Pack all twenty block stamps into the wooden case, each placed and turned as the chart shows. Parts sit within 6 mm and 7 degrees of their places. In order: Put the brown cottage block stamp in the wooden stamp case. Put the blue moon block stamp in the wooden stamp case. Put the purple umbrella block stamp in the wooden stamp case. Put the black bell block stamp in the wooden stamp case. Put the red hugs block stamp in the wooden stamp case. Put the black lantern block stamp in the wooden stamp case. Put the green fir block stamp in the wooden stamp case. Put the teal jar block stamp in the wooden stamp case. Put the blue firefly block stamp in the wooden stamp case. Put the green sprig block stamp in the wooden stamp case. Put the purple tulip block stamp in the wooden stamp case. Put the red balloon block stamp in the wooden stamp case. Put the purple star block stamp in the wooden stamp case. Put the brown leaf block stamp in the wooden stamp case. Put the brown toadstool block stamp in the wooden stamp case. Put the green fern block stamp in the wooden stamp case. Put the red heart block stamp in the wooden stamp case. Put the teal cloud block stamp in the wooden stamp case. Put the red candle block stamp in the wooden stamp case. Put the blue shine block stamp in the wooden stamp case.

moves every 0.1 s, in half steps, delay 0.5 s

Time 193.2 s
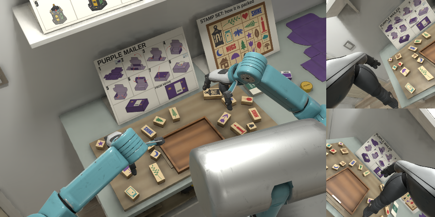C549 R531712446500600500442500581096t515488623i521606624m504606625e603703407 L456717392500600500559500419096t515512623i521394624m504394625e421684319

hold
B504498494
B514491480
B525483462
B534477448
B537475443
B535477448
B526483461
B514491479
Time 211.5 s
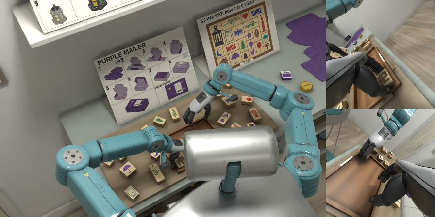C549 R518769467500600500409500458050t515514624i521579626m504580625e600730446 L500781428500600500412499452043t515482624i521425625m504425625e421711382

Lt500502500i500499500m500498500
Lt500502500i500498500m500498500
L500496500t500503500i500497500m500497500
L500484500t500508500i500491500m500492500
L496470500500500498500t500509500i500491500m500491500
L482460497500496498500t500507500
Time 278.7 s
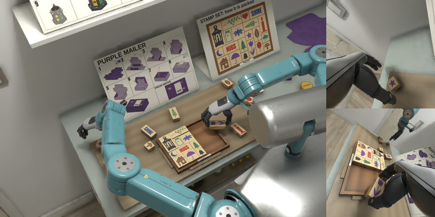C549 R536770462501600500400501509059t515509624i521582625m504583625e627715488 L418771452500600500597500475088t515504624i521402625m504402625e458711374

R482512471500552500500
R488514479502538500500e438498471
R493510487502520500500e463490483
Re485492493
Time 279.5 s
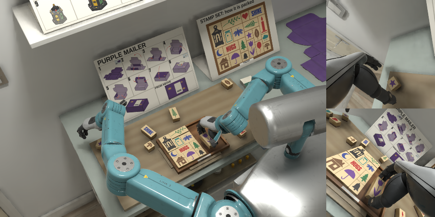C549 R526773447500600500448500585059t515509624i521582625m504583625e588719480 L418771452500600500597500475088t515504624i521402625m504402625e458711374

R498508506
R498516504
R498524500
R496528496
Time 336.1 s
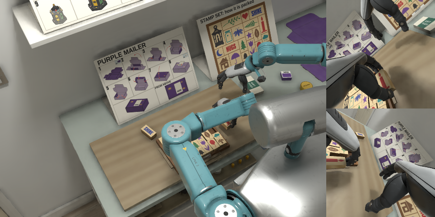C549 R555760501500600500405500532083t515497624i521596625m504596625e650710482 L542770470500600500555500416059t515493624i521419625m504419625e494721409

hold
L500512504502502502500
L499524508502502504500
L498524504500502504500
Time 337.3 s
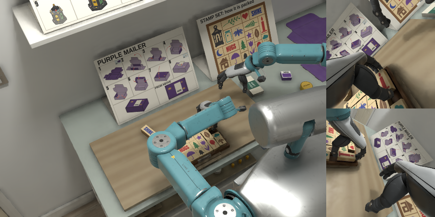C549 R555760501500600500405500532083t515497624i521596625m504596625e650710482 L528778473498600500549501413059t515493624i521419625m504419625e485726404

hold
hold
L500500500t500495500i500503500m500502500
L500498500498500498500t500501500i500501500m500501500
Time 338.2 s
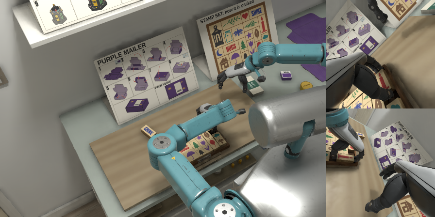C549 R556760501500600500405500532083t515497624i521596625m504596625e650710482 L528782473498600500549501413059t515493624i521419625m504419625e485729404

L514494479492500493500t500503500e496492498
L516498471504500502500t501500500
L514500475i500499500m500498500
L509502483
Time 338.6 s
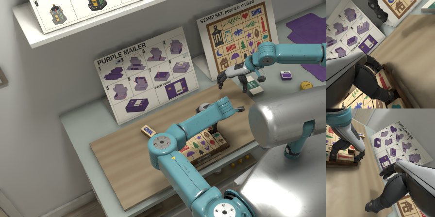C549 R556760501500600500405500532083t515497624i521596625m504596625e650710482 L528781473503600493549492413063t515495624i521417625m504417625e486728404

L505502490t500499500
L500500500
L495496508
L495484510508502505500
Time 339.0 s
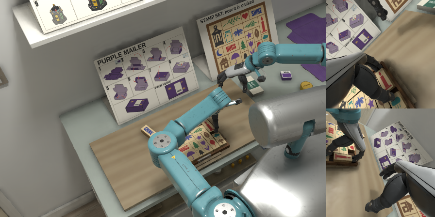C549 R556760501500600500405500532083t515497624i521596625m504596625e650709482 L530779469511598482548479415073t515499624i521410625m504410625e486727404

L494472506515506509500
L476466500519516510500
L452470496519528508500
L418482494518546505500
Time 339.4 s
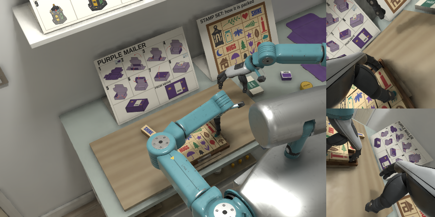C549 R556760501500600500405500532083t515497624i521596625m504596625e650709482 L531779467511598482549479415073t515497624i521410625m504410625e485727404

L396494492514562505500e409494411
L380502491508572503500e415494401
L376502492502574500500e435488411
L380500495500570498500e459490437
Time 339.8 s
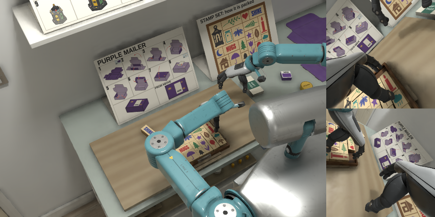C549 R556760501500600500405500532083t515497624i521596625m504596625e650709482 L529774469505599490545489411072t515497624i521410625m504410625e482725402

L388498497500564500500
L394500498502562500500
L396508496500562500500
L406514495500558500500
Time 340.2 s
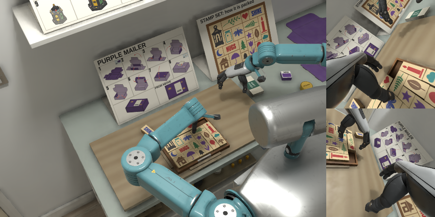C549 R555760501500600500405500532083t515497624i521596625m504596625e650710482 L508772467500600499505499400072t515497624i521410625m504410625e465723385

L426520496502546500500
L452518498502530502500
L478512498500514502500
hold
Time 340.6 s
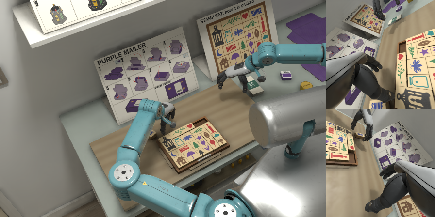C549 R556760501500600500405500532083t515497624i521596625m504596625e650710482 L484772467500600500458500409072t515497624i521410625m504410625e459724376

hold
hold
L498506502500500502500t500495500i500505500m500505500
L498512502t500489500i500511500m500511500
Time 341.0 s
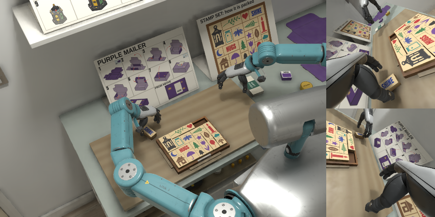C549 R555760501500600500405500532083t515497624i521596625m504596625e650710482 L468776466501600501431501428072t515497624i521410625m504410625e462728381

L498512500t500488500i500512500m500512500
L498508500t500489500i500511500m500511500
L500506500t500497500i500505500m500505500
L502508500t500497500i500503500m500503500
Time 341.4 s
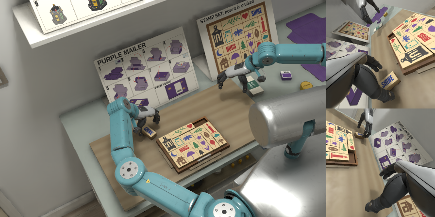C549 R556760501500600500405500532083t515497624i521596625m504596625e650710482 L468776466500600500430501429072t515497624i521410625m504410625e463728382

L500516500t500502500i500501500m499500500
L500524500t500497500i500503500m500502500
L500518500t500498500i500501500m500501500
Lt500497500i500502500
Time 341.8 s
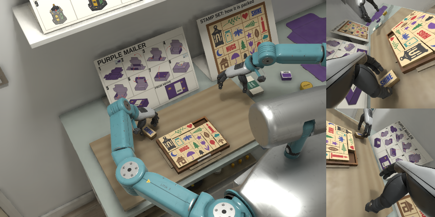C549 R556760501500600500405500532083t515497624i521596625m504596625e650710482 L467778466500600500430500429049t515485624i521422625m504422625e463729382

Li500499500
hold
Lt500497500i500503500m500503500
Lt500495500i500505500m500505500
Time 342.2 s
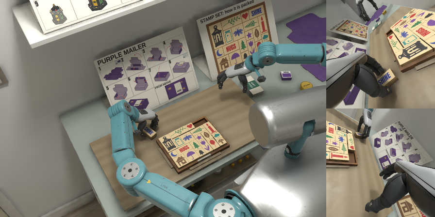C549 R556760501500600500405500532083t515497624i521596625m504596625e650710482 L467782466500600500430500429044t515484624i521425625m504424625e464730382

L500502500m500505500
Lt500495500i500505500m500505500
Lt500495500i500505500m500505500
Li500505500m500505500
Lt500498500i500501500m500501500
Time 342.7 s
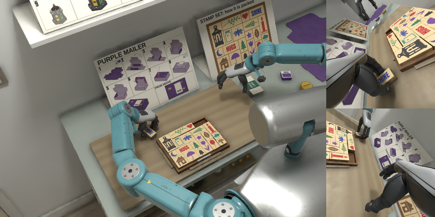C549 R556760501500600500405500532083t515497624i521596625m504596625e650710482 L467782466500600500430500429038t515480625i521427625m504427625e464731382

Lt500494498i500503499m500501499
Lt500490497i500505498m500502498
Lt500489497i500507498
L500496500m500504499
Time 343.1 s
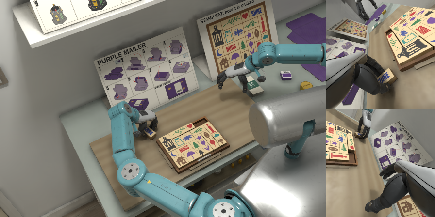C549 R556760501500600500405500532083t515497624i521596625m504596625e650710482 L467783466500600500430500429028t516476625i521433626m504433626e464731382

L500478500t501490498
L502458500
L512444503500494500500e490468493
L526444506498484500500
L555460510498462500500
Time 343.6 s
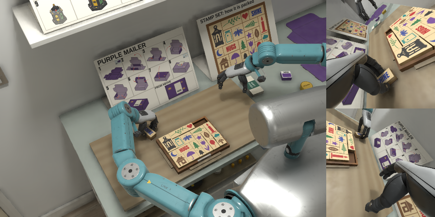C549 R555760501500600500405500532083t515497624i521596625m504596625e650710482 L467783466500600500430500429027t515475624i521433625m504432625e464731382

L581482514500442500500
L595496517502434500500
L597498518502434498500
L601500518500432498500e518502529
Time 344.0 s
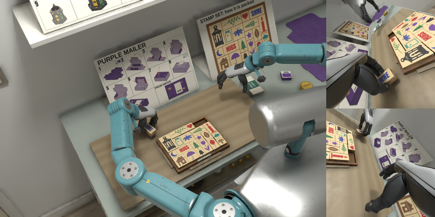C549 R555760501500600500405500532083t515497624i521596625m504596625e650709482 L468775466500600500431500428027t515475624i521433625m504432625e463727382

L605500518500428498500e534520553
L605500522502424498500
L603504522502426500500
L591508519502434500500
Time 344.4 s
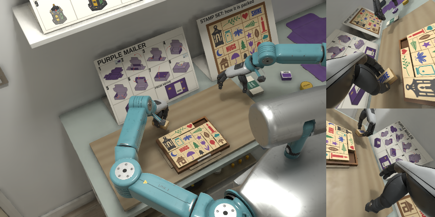C549 R555760501500600500405500532083t515497624i521596625m504596625e650709482 L483770469498600499461499408027t515475624i521433625m504433625e460722378

L571512514502448500500
L548514508502464500500
L524510504500482500500
hold
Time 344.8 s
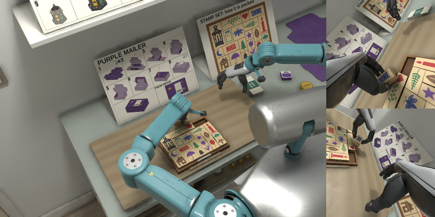C549 R555760501500600500405500532083t515497624i521596625m504596625e650710482 L505770473500600499511499401027t515475624i521433625m504433625e466723388

hold
hold
hold
L498514502500500502500
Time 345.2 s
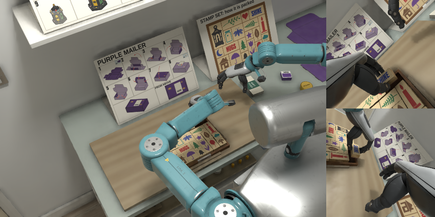C549 R556760501500600500405500532083t515497624i521596625m504596625e650710482 L520772476500600500548500412027t515475624i521433625m504433625e480725401

L498526502498498504500
L500524500
L500514496
L500508496
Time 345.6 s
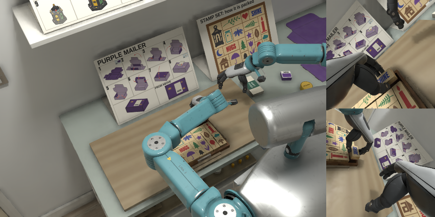C549 R555760501500600500405500532083t515497624i521596625m504596625e650710482 L521773476500600500550500413027t515475624i521433625m504433625e482725402

hold
L500506500
L500508500
hold
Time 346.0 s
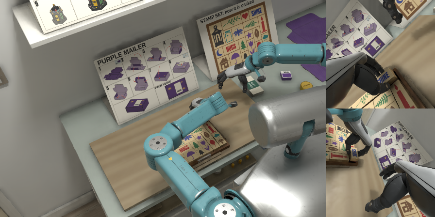C549 R556760501500600500405500532083t515497624i521596625m504596625e650710482 L521777476498600499550500414027t515475624i521433625m504433625e482727402

hold
Lt501492499i499505499m500503499
L500504500t500497500i500502500m500501500
Lt500501500i500499500m500499500
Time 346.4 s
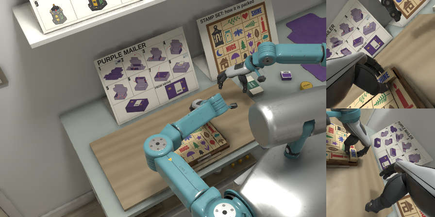C549 R556760501500600500405500532083t515497624i521596625m504596625e650710482 L521778476498600499550500414027t515475624i521433625m504433625e482728402

L500504500t500502500m500499500
Lt500502500i500498500m500498500
L500500500t500503500i500498500m500498500
L500488498502500498500t500507500i500494500m500494500
L496474496t500514500i500489500m500489500e490482495
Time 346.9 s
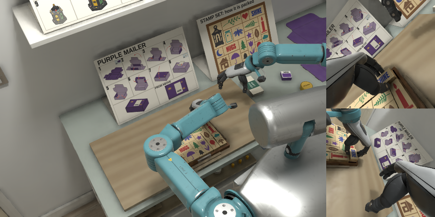C549 R556760501500600500405500532083t515497624i521596625m504596625e650710482 L521778476499600499550500414028t515475624i521432626m504432626e482728402

L483470483502500498500t500516500i500485500m500485500e477478484
L471474466t500514500i500485500m500486500
L450480444
L435482427
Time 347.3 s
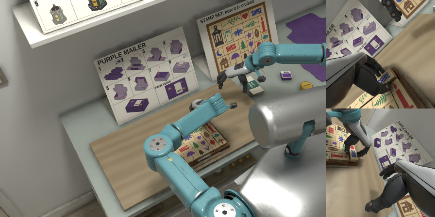C549 R556760501500600500405500532083t515497624i521596625m504596625e650710482 L521778476499600499550500414032t515477624i521430626m504430626e482728402

L426480416e428486420
L423476412498500500500
L421472410
L421472410
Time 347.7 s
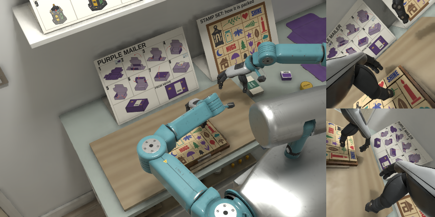C549 R556760501500600500405500532083t515497624i521596625m504596625e650709482 L516772471500600501550501414065t515493624i521413626m504413626e478724399

L421472410e453482386
L423472412e461480381
L423472410e474482376
L423472412e484486370
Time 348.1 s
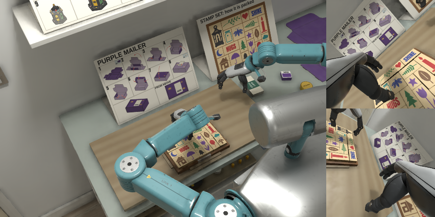C549 R556760501500600500405500532083t515497624i521596625m504596625e650710482 L501768453500600501550501414070t515496624i521411626m504411626e462722382

L426474416e496486373
L434478423
L446480440
L461486457
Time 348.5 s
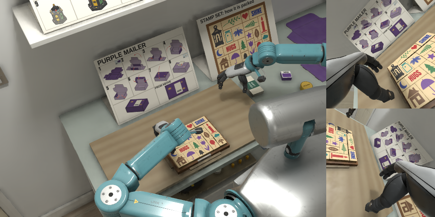C549 R556760501500600500405500532083t515497624i521596625m504596625e650710482 L484762434500600501550501414070t515496624i521411626m504411626e452719358

L480494478
hold
hold
hold
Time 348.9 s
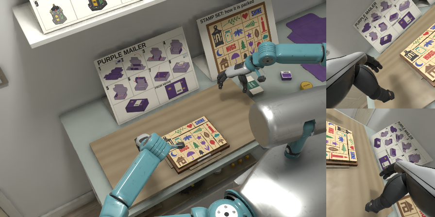C549 R556760501500600500405500532083t515497624i521596625m504596625e650709482 L469756417500600501550501414070t515496624i521411626m504411626e450716332

hold
hold
hold
hold
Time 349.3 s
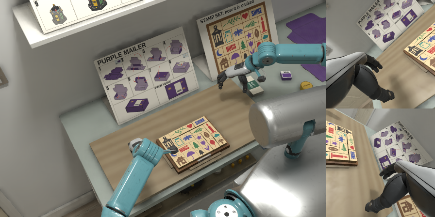C549 R556760501500600500405500532083t515497624i521596625m504596625e650709482 L465755413500600500550500414070t515496624i521411626m504411626e452716323

hold
hold
hold
hold
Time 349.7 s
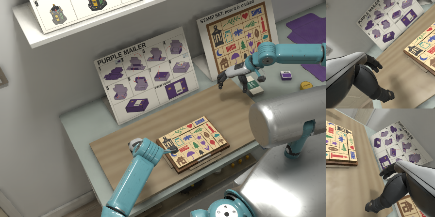C549 R556760501500600500405500532083t515497624i521596625m504596625e650709482 L465755413500600500550500414070t515496624i521411626m504411626e452716323

hold
hold
hold
